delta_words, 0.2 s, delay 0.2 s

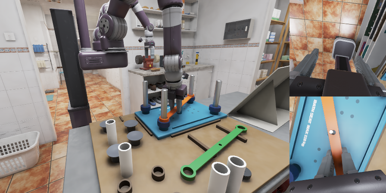R 141 264 586, 15 97 21, 82 0 -57, 23. L 38 55 1195, 0 100 0, 43 0 -90, 94. Base. Camera 1192, -1 32 95, 100 2 0

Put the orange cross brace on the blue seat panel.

R right 0 tipaway 0 open 24 L right 0 tipaway 0 B500500500
